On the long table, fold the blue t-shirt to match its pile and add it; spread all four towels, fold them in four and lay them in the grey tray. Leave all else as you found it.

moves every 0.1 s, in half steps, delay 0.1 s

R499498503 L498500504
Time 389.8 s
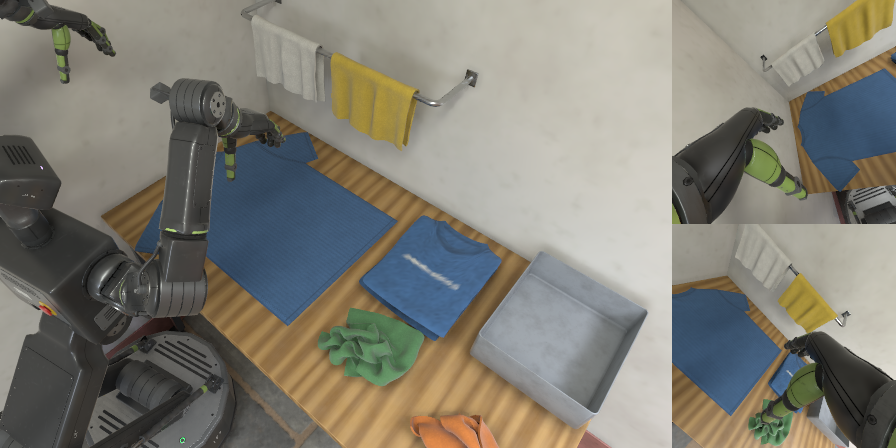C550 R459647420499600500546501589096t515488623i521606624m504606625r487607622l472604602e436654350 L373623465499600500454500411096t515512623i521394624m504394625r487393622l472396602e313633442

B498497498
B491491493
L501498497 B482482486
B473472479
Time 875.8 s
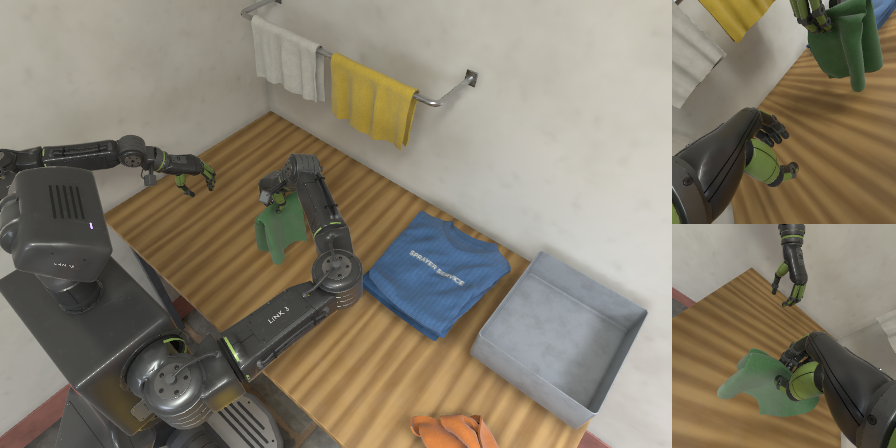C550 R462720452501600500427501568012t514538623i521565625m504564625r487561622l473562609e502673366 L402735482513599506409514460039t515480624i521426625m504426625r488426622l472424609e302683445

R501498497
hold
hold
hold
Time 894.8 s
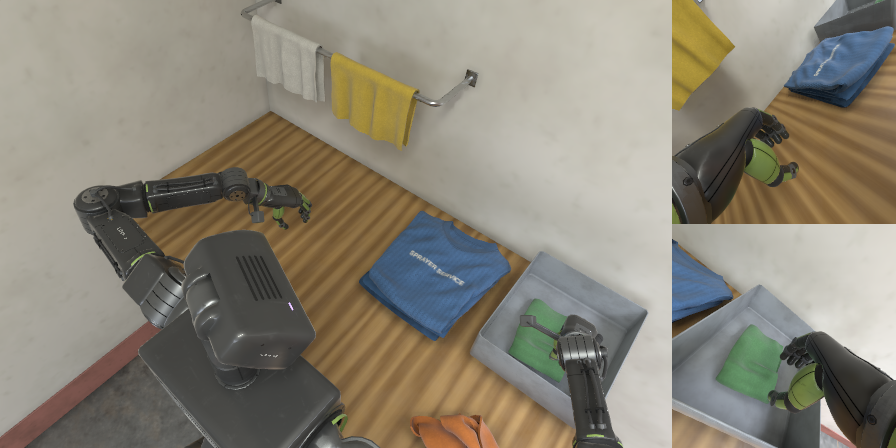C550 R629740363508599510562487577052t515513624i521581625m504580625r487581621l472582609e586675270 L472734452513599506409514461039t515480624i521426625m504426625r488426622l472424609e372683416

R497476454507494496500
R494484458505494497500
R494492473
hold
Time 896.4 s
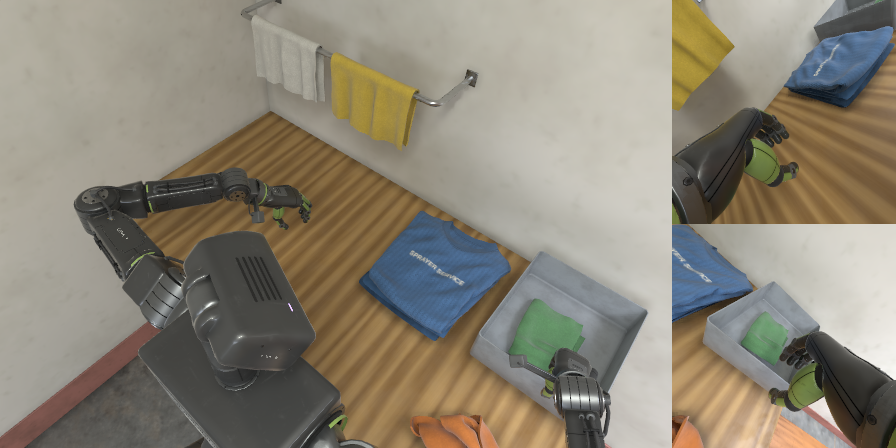C550 R608733338500600500557500582045t515518624i521577626m504578625r487578621l472581609e576678245 L472734452513599506409514461039t515480624i521426625m504426625r488426622l472424609e372684416

R442502459487498509500
R448502465487496509500
R451502470488496508500
R458504475490498507500
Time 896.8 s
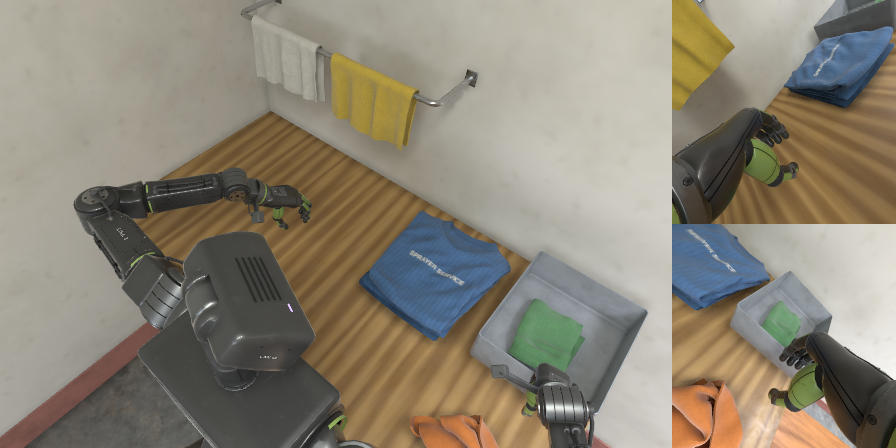C550 R598734331495600492555509583047t515516624i521577626m504578625r487578621l472581609e573679240 L472734452513599506409514461039t515480624i521426625m504426625r488426622l472424609e372684416

R464504478492498505500
R478502488
hold
hold
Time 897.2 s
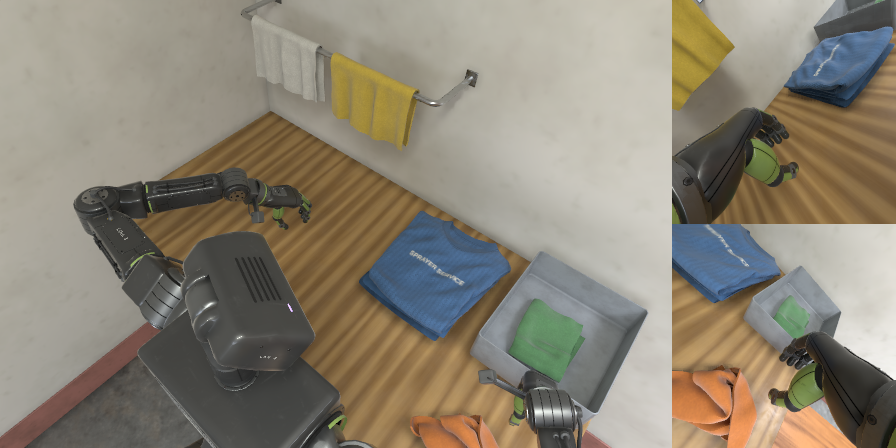C550 R593734328493599488554514583047t515516624i521577626m504578625r487578621l472581609e572680238 L472734452513599506409514461039t515480624i521426625m504426625r488426622l472424609e372684416

hold
hold
hold
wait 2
R486502497500492500500t500501500m500499500r500499500l500499500
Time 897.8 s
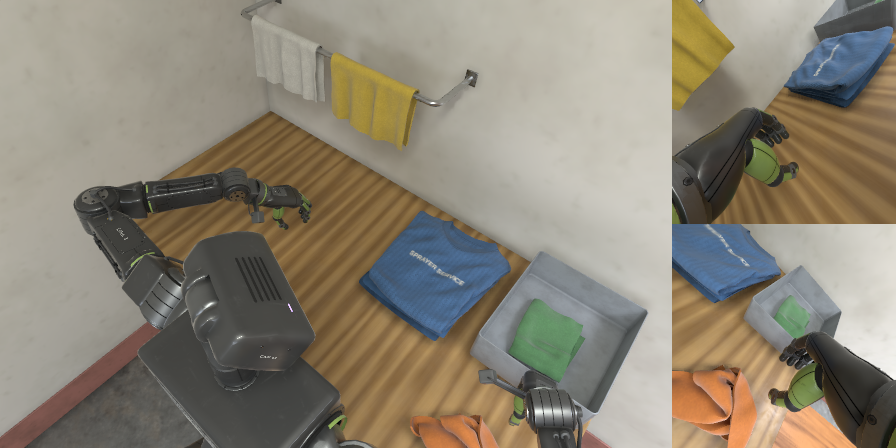C550 R593734328493599488554514583047t515516624i521577626m504578625r487578621l472581609e572680238 L472734452513599506409514461039t515480624i521426625m504426625r488426622l472424609e372684416

R475508495502484499500i500499500
R466510491502478499500
R460510490502472499500r500499500l500499500
R456514488503468501500m500499500
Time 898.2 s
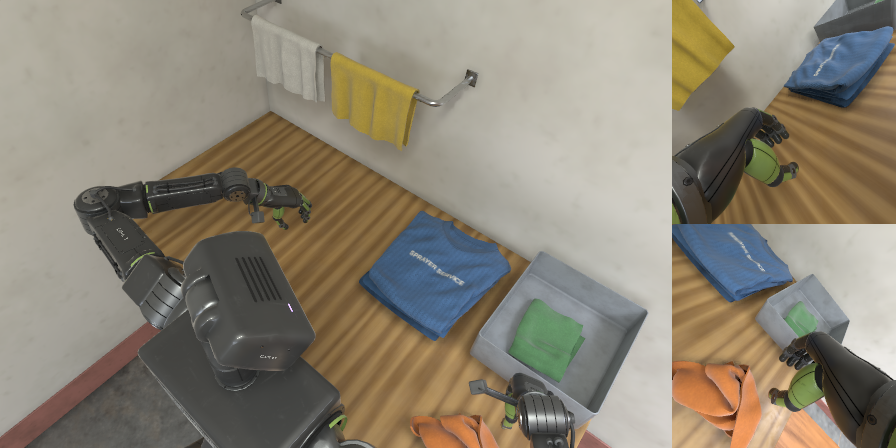C550 R585737327496599489537512592045t515517624i521576626m504577625r488577621l472579609e570681235 L472734452513599506409514461039t515480624i521426625m504426625r488426622l472424609e372684416

R451516487503464501500i500499500r500499500l500499500
R448516486503464501500t500505500i500497500m500499500
R449516488502464499500t500501500i500499500r500499500l500499500e482512483
R455514489502468499500e486512485
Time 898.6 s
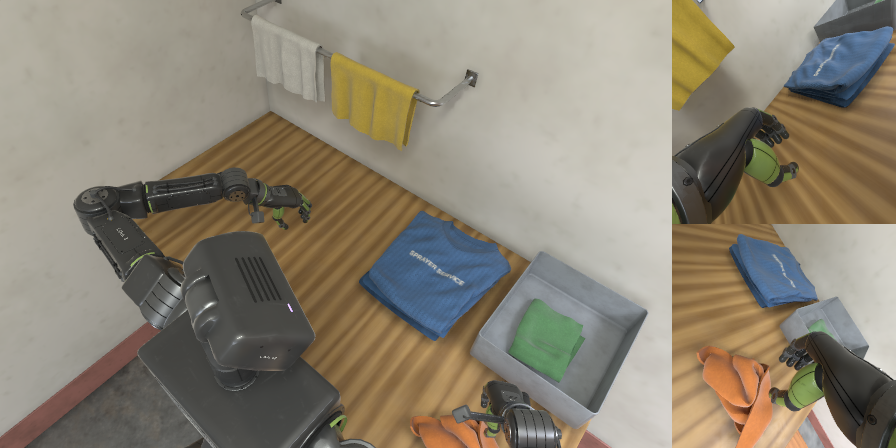C550 R575741324499599490511510599041t515519624i521574626m504576625r488576621l472579609e566683231 L472734452513599506409514461039t515480624i521426625m504426625r488426622l472424609e372684416

R460512490503472501500i500501500e487510487
R466510491503474501500
R471508493502480499500
R484506494500490500500
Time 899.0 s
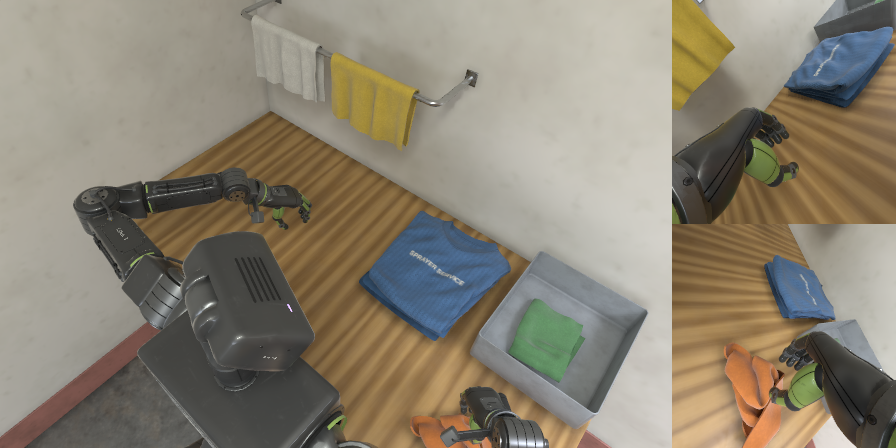C550 R568743323501600491494509599043t515518624i521575626m504576625r488576621l472578609e564685229 L472734452513599506409514461039t515480624i521426625m504426625r488426622l472424609e372684416

hold
R500498500
hold
hold
hold
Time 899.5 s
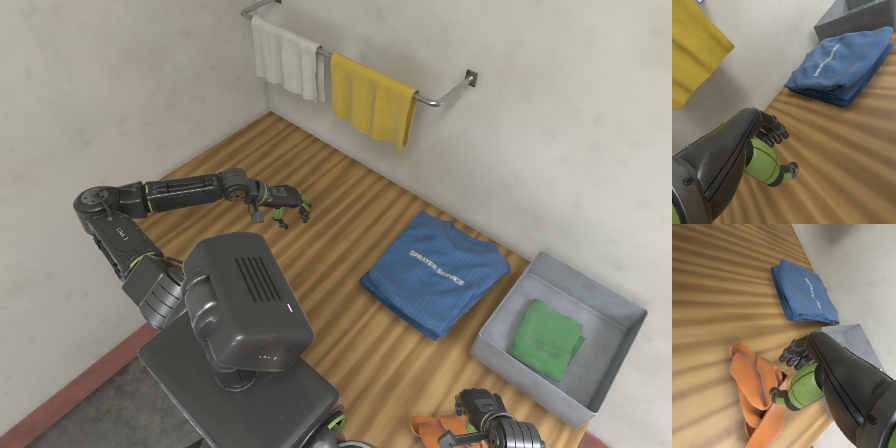C550 R568743322500600491494509599043t515518624i521575626m504576625r488576621l472578609e563685229 L472734452513599506409514461039t515480624i521426625m504426625r488426622l472424609e372684416

hold
Re497510499
hold
Re496518498
Re495524496
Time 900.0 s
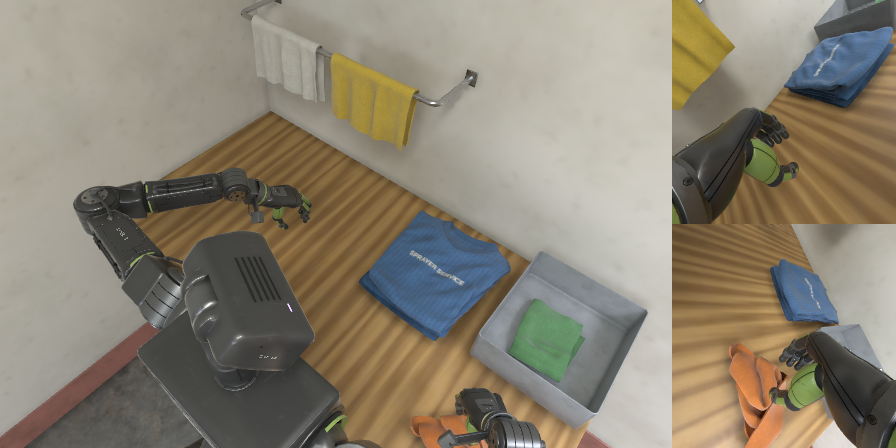C550 R568743323500600491494509599043t515518624i521575626m504576625r488576621l472578609e563687229 L472734452513599506409514461039t515480624i521426625m504426625r488426622l472424609e372683416

R502498499e496526501
Re496524501
Re494526499
Re494530502
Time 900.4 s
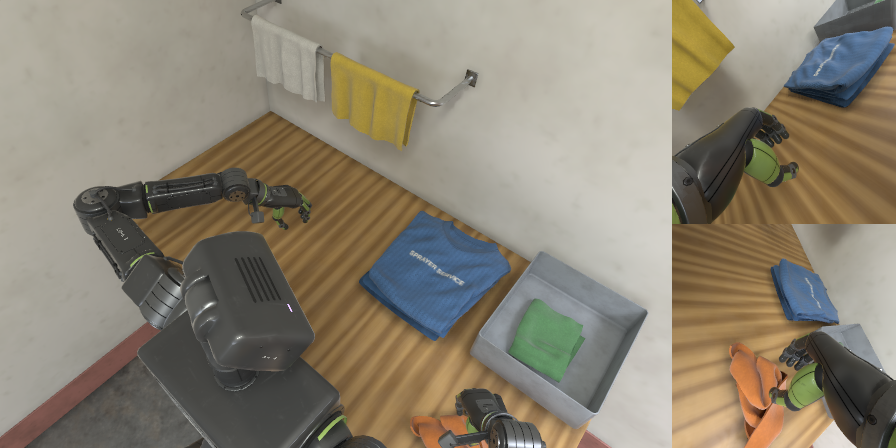C550 R568743323500600491494509599043t515518624i521575626m504576625r488576621l472578609e562692229 L472734452513599506409514461039t515480624i521426625m504426625r488426622l472424609e372683416

Re494530502
hold
hold
hold
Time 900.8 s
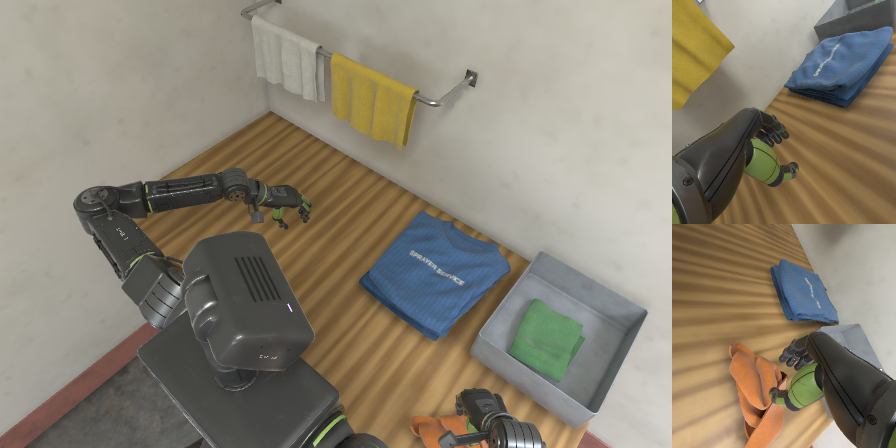C550 R568743323500600491494509599043t515518624i521575626m504576625r488576621l472578609e561696229 L472734452513599506409514461039t515480624i521426625m504426625r488426622l472424609e372683416

B498501495
B495502483
B491504468
B487505454
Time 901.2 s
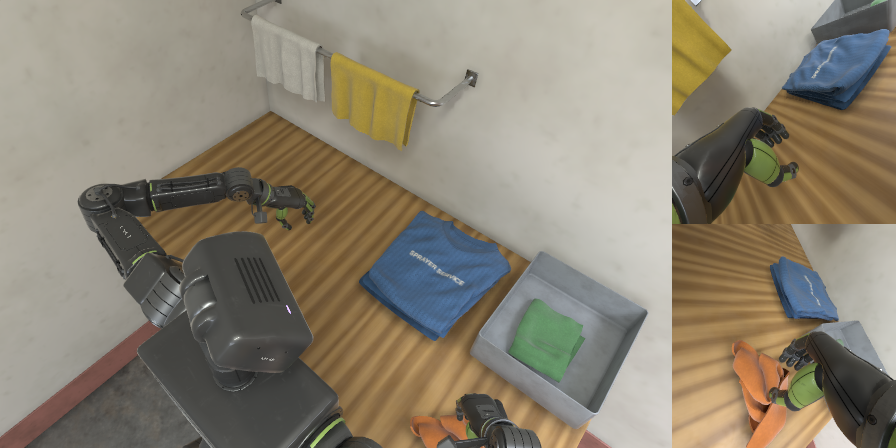C550 R566743317499600491499509600043t515518624i521575626m504576625r488576621l472578609e555696223 L477734451513599505407514465039t515480624i521426625m504426625r488426622l472424609e375683420

B483507442
B480508434
B479509429
B479509428
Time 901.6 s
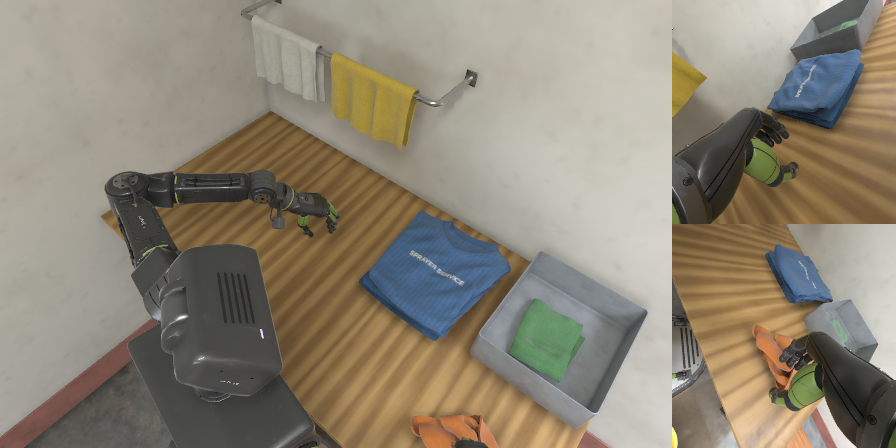C550 R554743289498600492520509598043t515518624i521575626m504576625r488576621l472578609e528696203 L496734440514599502402514486039t515480624i521426625m504426625r488426622l472424609e389683431

B480509431
B482508437
B485507447
B488505458
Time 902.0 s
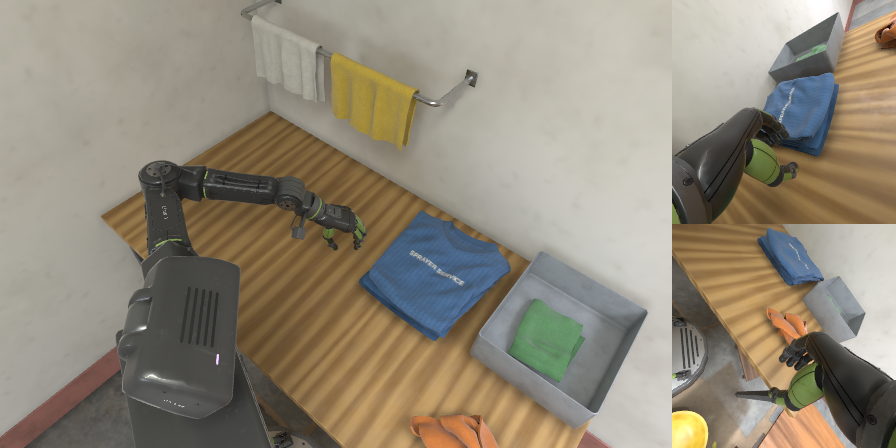C550 R542743272497600492536508593043t515518624i521575626m504576625r488576621l472578609e497696189 L509734430514599500401514503039t515480624i521426625m504426625r488426622l472424609e404683439

B492503473
B496502487
hold
hold
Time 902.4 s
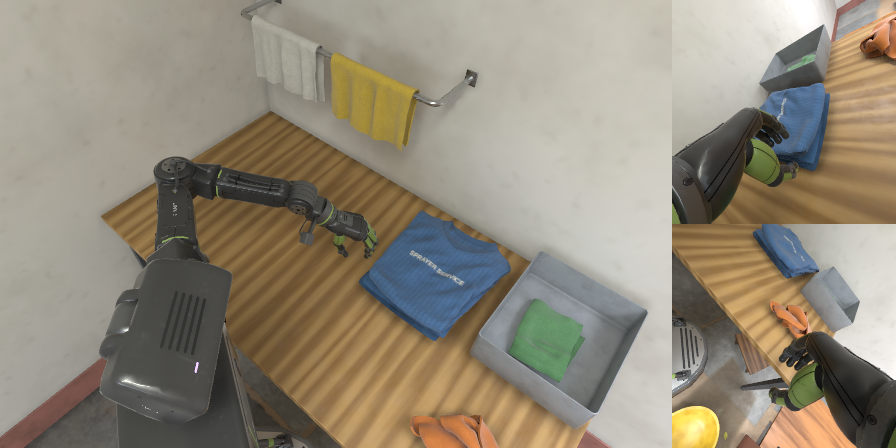C550 R538743267496600492541509591043t515518624i521575626m504576625r488576621l472578609e488696187 L513734426514599499401514508039t515480624i521426625m504426625r488426622l472424609e408683441

hold
hold
hold
hold
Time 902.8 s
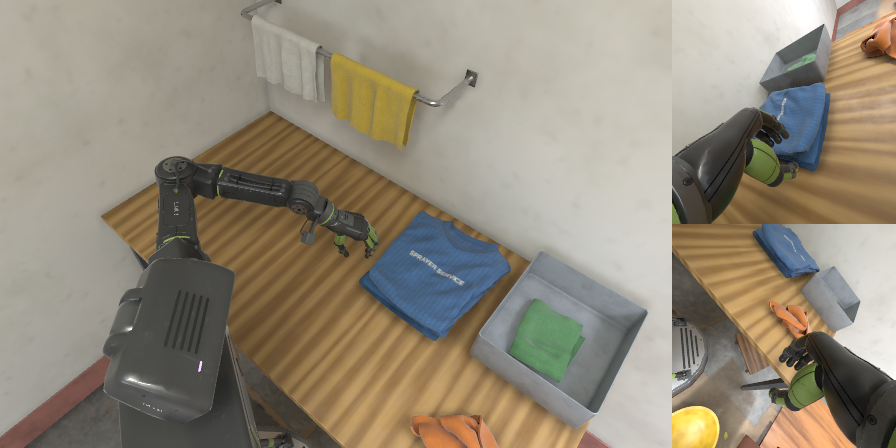C550 R538743267496600492541509591043t515518624i521575626m504576625r488576621l472578609e489696187 L513734426514599499401514508039t515480624i521426625m504426625r488426622l472424609e408683441

hold
R502498499
R502498496499502498500
R506500494e499494498
R506500494499504498500e502486499
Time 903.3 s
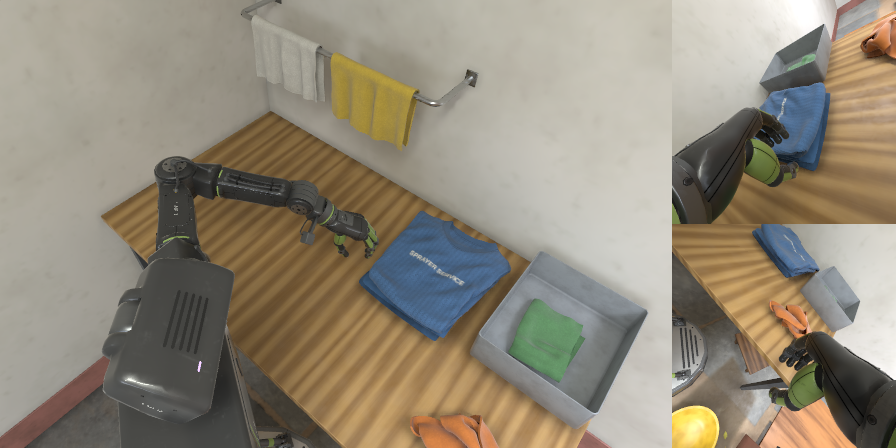C550 R538743266497600492542509591043t515518624i521575626m504576625r488576621l472578609e488696187 L513734426514599499401514508039t515480624i521426625m504426625r488426622l472424609e408683441

R507500493498504497500e502486499
R511498491497504495500e499490498
R511498488495504496500e501488497
R512498490495504496500e502484496
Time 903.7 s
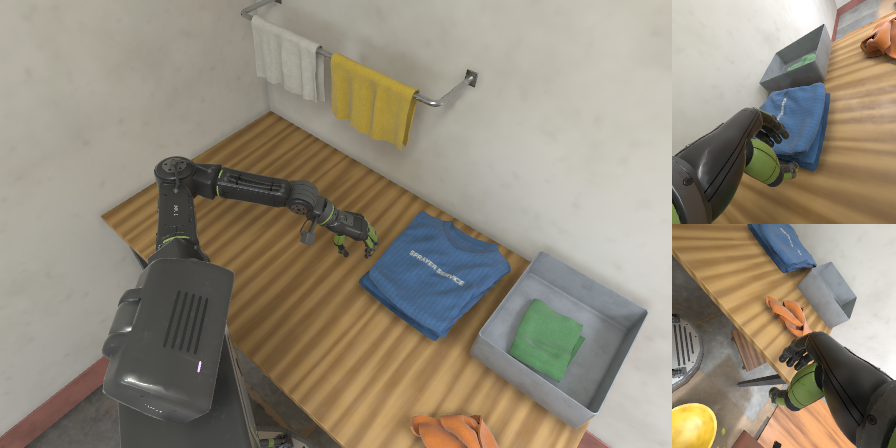C550 R540743265499599490545510589043t515518624i521575626m504576625r488576621l472578609e489693186 L513734426514599499401514508039t515480624i521426625m504426625r488426622l472424609e408683441

R514498488497504495500e501484497
R517496489496506493500e499484496
R517498489496506493500e504482499
R518498491495504492500e506478498
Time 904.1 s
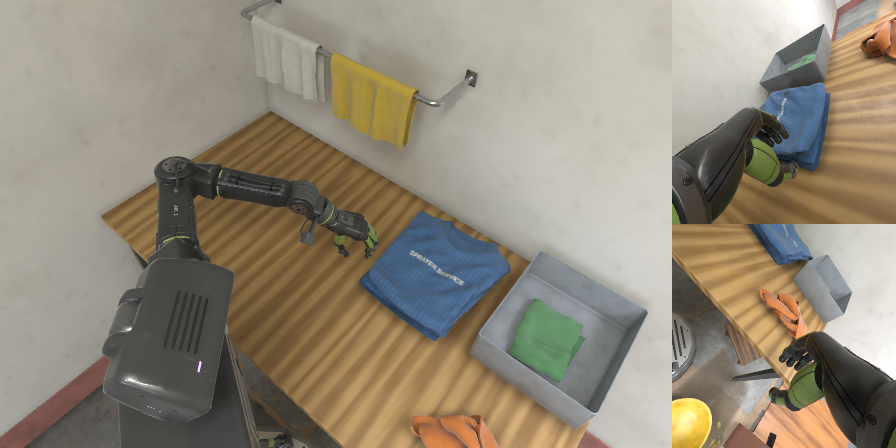C550 R544743262503599486549511587043t515518624i521575626m504576625r488576621l472578609e489689186 L513734426514599499401514508039t515480624i521426625m504426625r488426622l472424609e408683441

R519498492496504491500e508478502
R521496496496502491500e510480501
R521496499497502492500e514482503
R522496500497502492500e517482503
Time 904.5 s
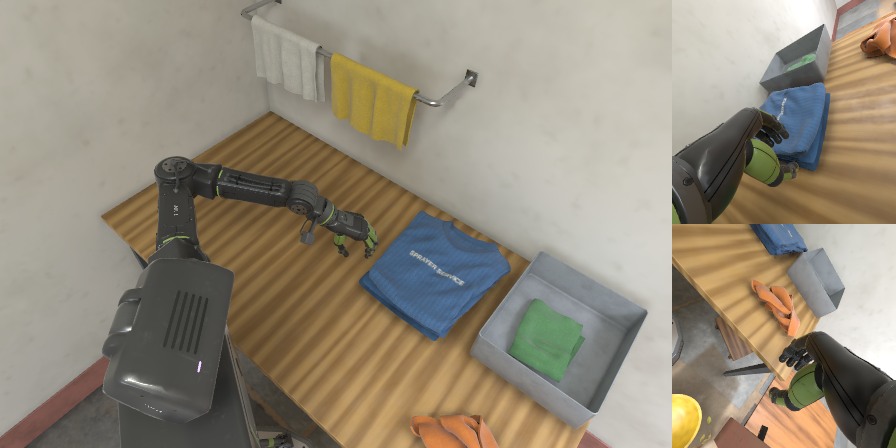C550 R549743260508598483551510585043t515518624i521575626m504576625r488576621l472578609e491685186 L513734426514599499401514508039t515480624i521426625m504426625r488426622l472424609e408683441

R521496503499502491500e516482502
R520496508499500491500e517486503
R520496513501498490500e520490506
R520498516502498489500e520490506
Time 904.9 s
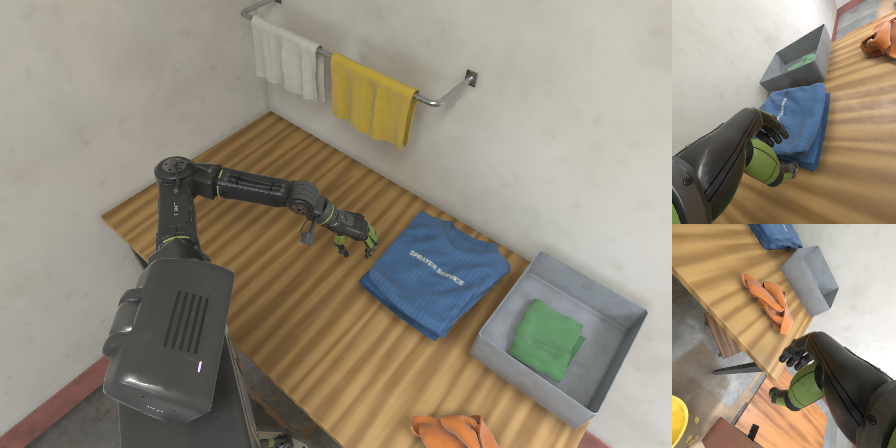C550 R554742262515597482552508585043t515518624i521575626m504576625r488576621l472578609e495682187 L513734426514599499401514508039t515480624i521426625m504426625r488426622l472424609e408683441

R519500521503496491500e522492507
R516500525505496492500
R516500528506496491500
R512502530507496493500
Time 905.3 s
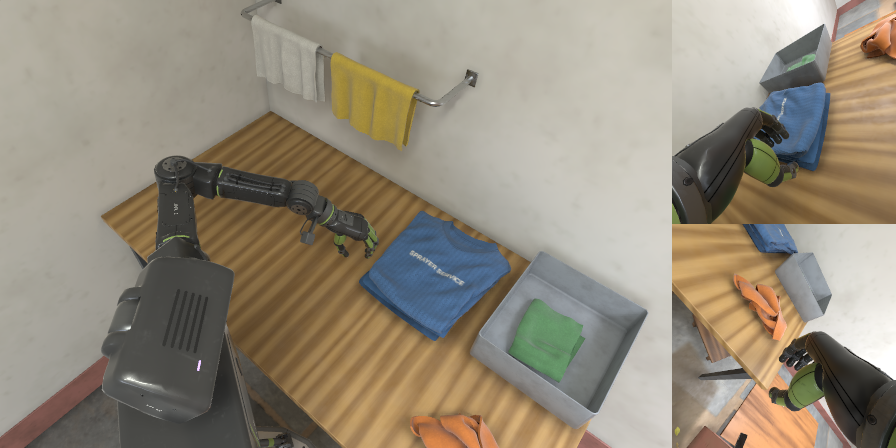C550 R559743267522596486550502586043t515518624i521575626m504576625r488576621l472578609e500681189 L513734426514599499401514508039t515480624i521426625m504426625r488426622l472424609e408683441

R511502536510496493500e523506509
R508504538511496495500e524508511
R505506537513496494500e519506511
R505504537514496496500
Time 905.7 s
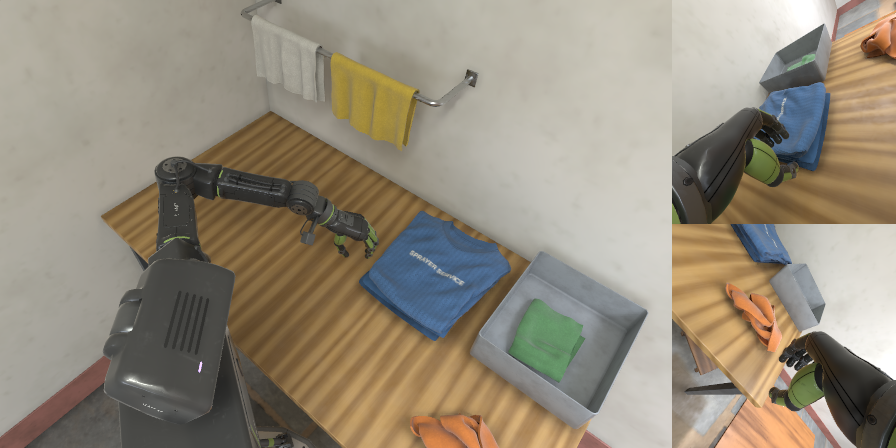C550 R561744275526596492548494588043t515518624i521575626m504576625r488576621l472578609e505682191 L513734426514599499401514508039t515480624i521426625m504426625r488426622l472424609e408684441

R502506537515496497500
R501506535517496496500
R500506533517498496500
R499504532518500498500
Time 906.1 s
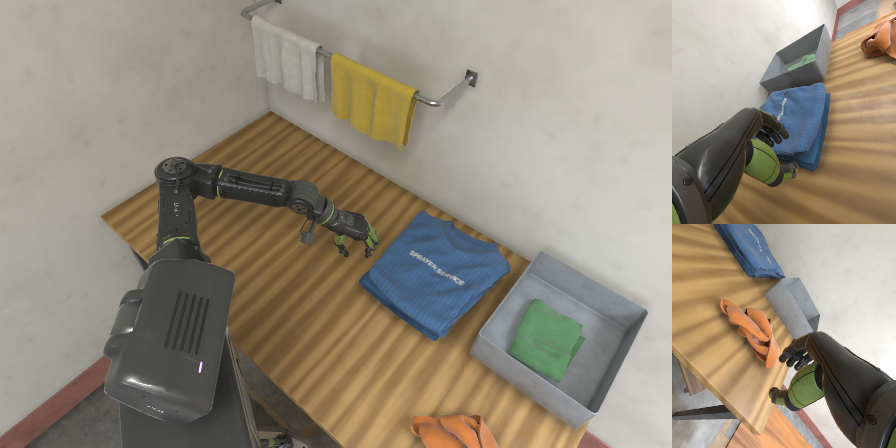C550 R562745283529596504545483588043t515518624i521575626m504576625r488576621l472578609e509682193 L513734426514599499401514508039t515480624i521426625m504426625r488426622l472424609e408684441

R499504527519500500500
R497504521517502501500
R498506518516502499500
R499506513516504499500
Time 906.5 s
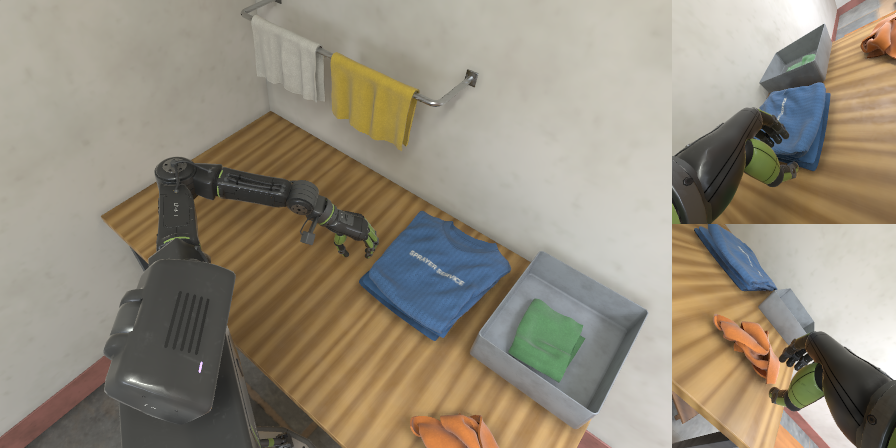C550 R562747290530594517546470584043t515518624i521575626m504576625r488576621l472578609e511684195 L513734426514599499401514508039t515480624i521426625m504426625r488426622l472424609e408684441

R500506507517506501500
R499504503516506502500
R499504498514506500500
R501506494513506498500
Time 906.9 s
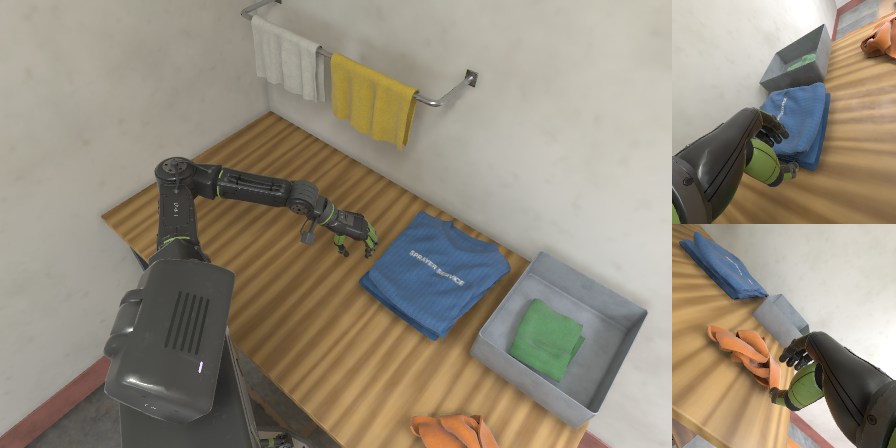C550 R562748291530592526549462578043t515518624i521575626m504576625r488576621l472578609e510686194 L513734426514599499401514508039t515480624i521426625m504426625r488426622l472424609e408684441

R501506490512508500500
R501506487510508501500
R500506486510508501500
R501506483510508501500
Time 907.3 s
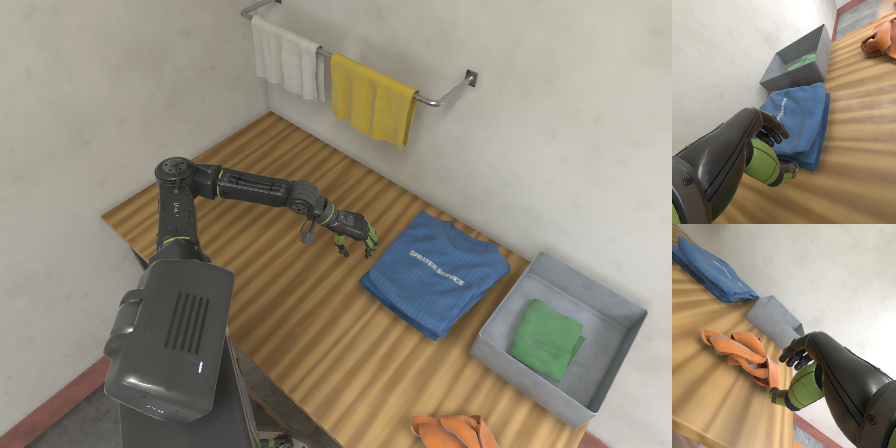C550 R563750289532589531553456572043t515518624i521575626m504576625r488576621l472578609e507687193 L513734426514599499401514508039t515480624i521426625m504426625r488426622l472424609e408684441

R501506480507508500500
R501506480506508501500
R501504480506508501500
R500504481504506499500e446560483
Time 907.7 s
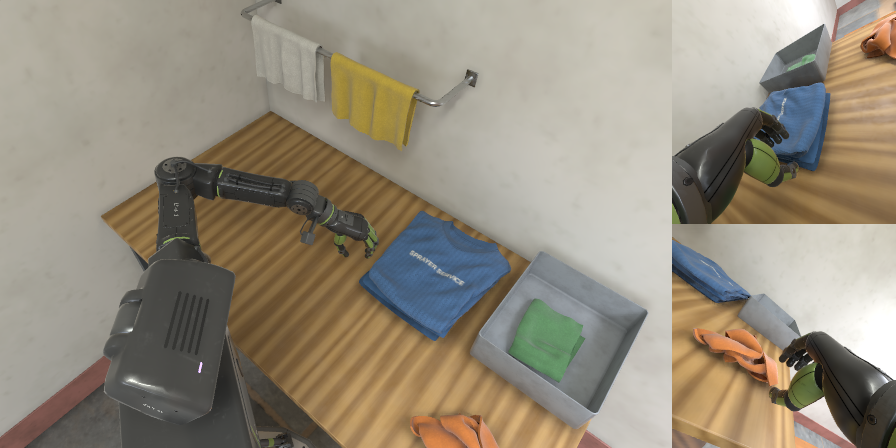C550 R563751285534588534558452565043t515518624i521575626m504576625r488576621l472578609e505686191 L513734426514599499401514508039t515480624i521426625m504426625r488426622l472424609e408684441

R500504481504506499500e385662489 Le500496500
R497498471e370656492
R505496446504514499500e360638487
R507514416504520499500e353624479
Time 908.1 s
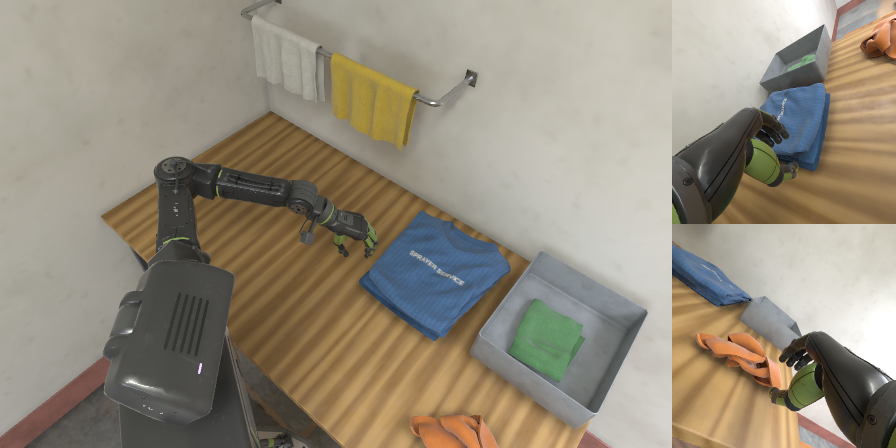C550 R562751292531588536555452568043t515518624i521575626m504576625r488576621l472578609e504697193 L513734426514599499401514508039t515480624i521426625m504426625r488426622l472424609e408683441

R510512398503524498500e357590474
R511506392e374556475
R508506406e406530480
R506506439498512497500e445512488
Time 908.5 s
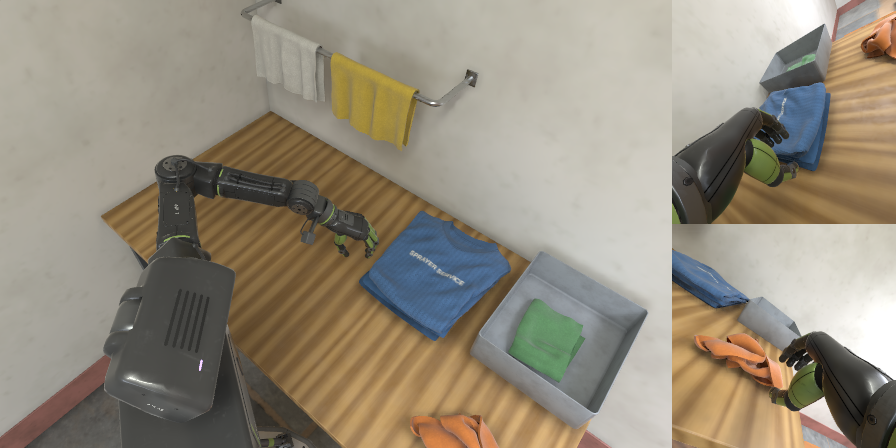C550 R563753281534587536561450562043t515518624i521575626m504576625r488576621l472578609e487707190 L513734426514599499401514508039t515480624i521426625m504426625r488426622l472424609e408683441

R502500484
hold
hold
hold
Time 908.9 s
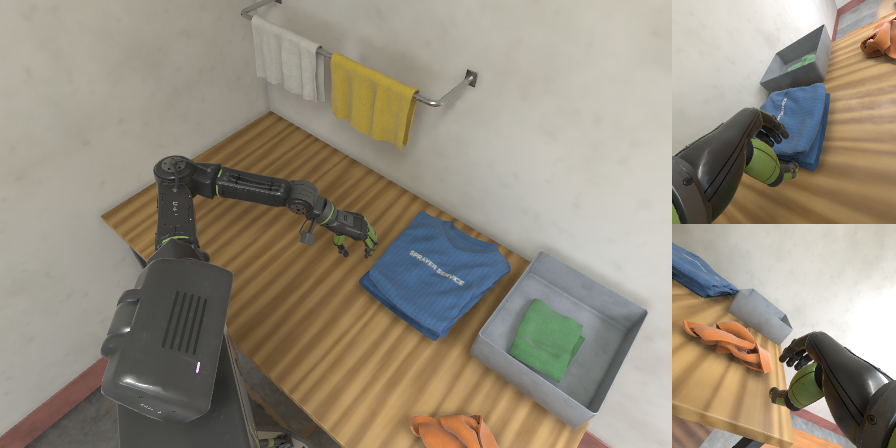C550 R563753280536587535561450561043t515518624i521575626m504576625r488576621l472578609e485708190 L513734426514599499401514508039t515480624i521426625m504426625r488426622l472424609e408683441

R504506502502502499500t500501500m500499500l500499500
R506512506505502497500i500499500m500499500r500499500
R510516508506502494500t500505500i500497500
R512520511506502494500t500500501i500499500r500498500l500499500
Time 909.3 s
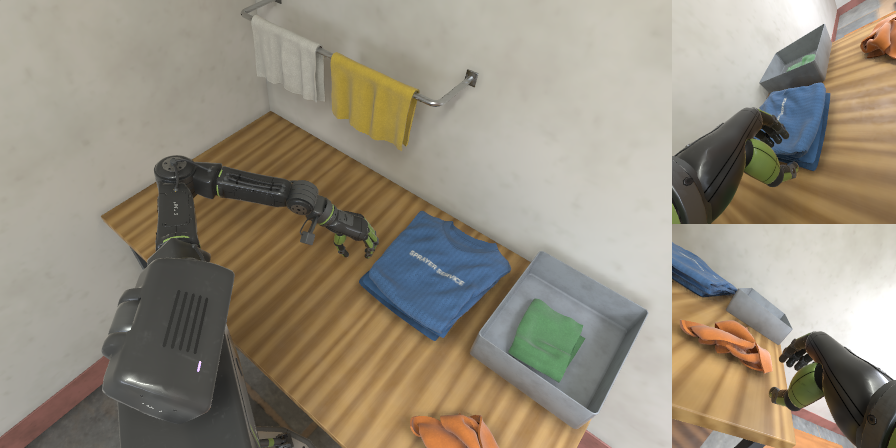C550 R564755280537585537561448559042t515518624i521575626m504575625r488576621l472578609e484713192 L513734426514599499401514508039t515480624i521426625m504426625r488426622l472424609e408683441

R516524513507504493500t500504500i500497500m500498500r500499500
R516526513508504490500t500501500i500499500m500499500r500499500l500498500
R516528513508504490500t500501500i500500499m500499500
R516526513509504492500i500501500m500499500r500499500
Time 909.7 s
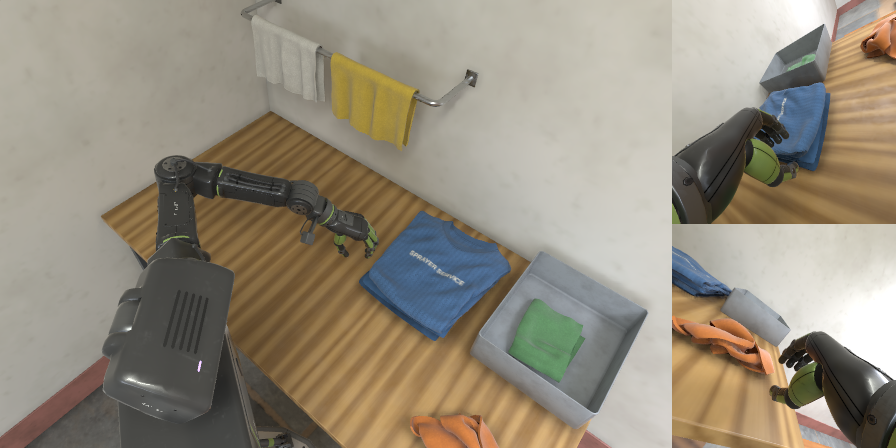C550 R568762284544580540559440554037t515522625i521572625m504574625r488574621l472576609e482724198 L513734426514599499401514508039t515480624i521426625m504426625r488426622l472424609e408683441

R516524513507504493500
R514522510507504493500t500501499m501500500r500499500
R513518508506504494500t500500499i500499500m500499500
R509514506504502495500
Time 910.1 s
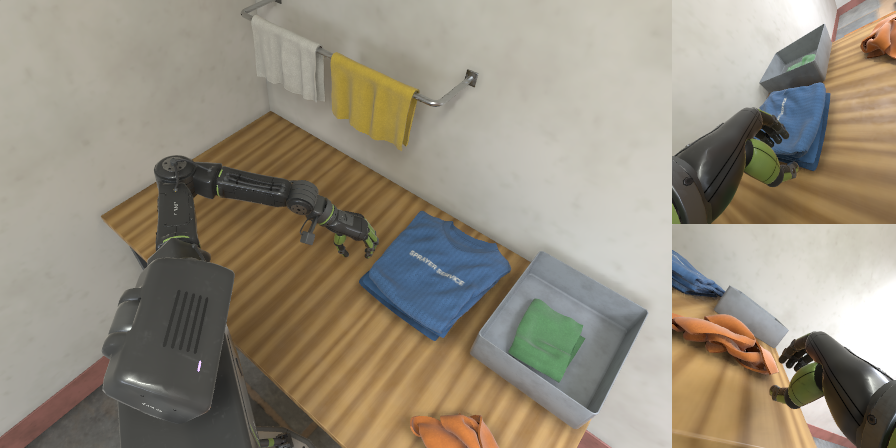C550 R571766287549576543557435550037t515522624i521573625m504573625r488573621l472575609e480733204 L513734426514599499401514508039t515480624i521426625m504426625r488426622l472424609e408683441

R503508505
hold
Rt500500501
hold
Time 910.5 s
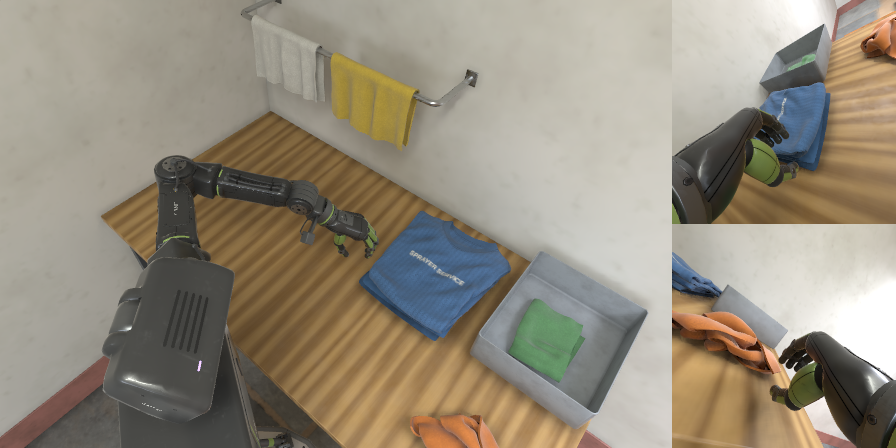C550 R572768288550575544557434549037t515521625i521573625m504572625r488573621l472575609e480734205 L513734426514599499401514508039t515480624i521426625m504426625r488426622l472424609e408683441

hold
R503502498
R507506500
R508508502502500499500
R507508503
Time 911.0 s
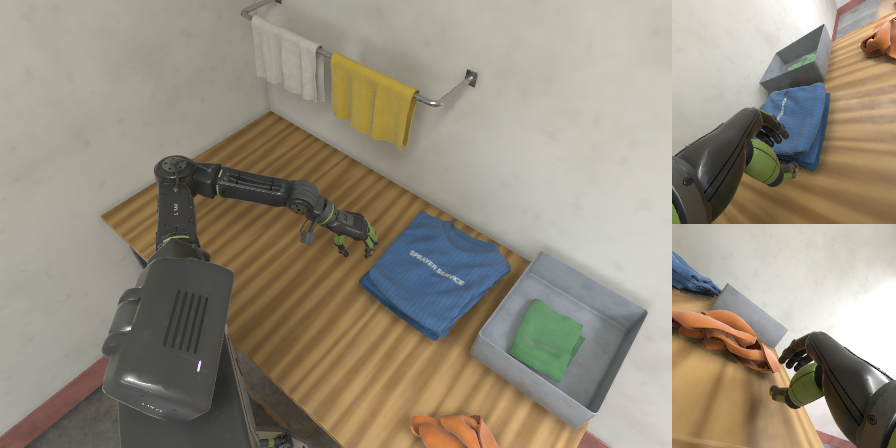C550 R573769288550574544556433548036t515521625i521572625m504572625r488573621l472575609e481735206 L513734426514599499401514508039t515480624i521426625m504426625r488426622l472424609e408683441

R506506501
R506506501
R507506503
R508504505
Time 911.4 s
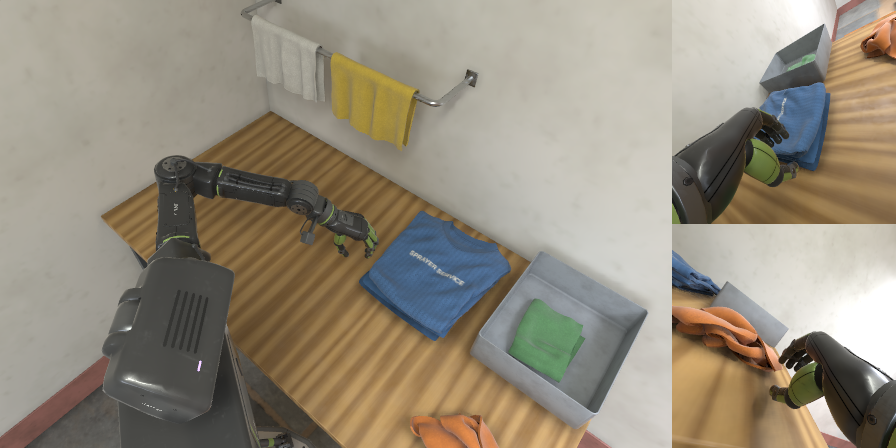C550 R575771288551574544556433548036t515521625i521572625m504572625r488573621l472575609e482736207 L513734426514599499401514508039t515480624i521426625m504426625r488426622l472424609e408683441

R509504503
R509502503
R508502505
R508500505
